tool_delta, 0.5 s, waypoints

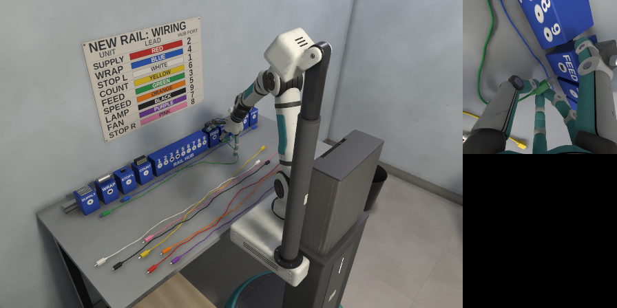R -25 897 1420, -34 90 26, 59 -1 81, 12, tips 0 -15 146, 89 -29 146, 8 11 146, -8 11 145, -89 -29 145. Base. Camera 969, 0 57 82, 100 -1 0

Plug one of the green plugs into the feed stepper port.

R504501506500500499488t500507497i501500500m500494498r500495498l499500500 B500500500
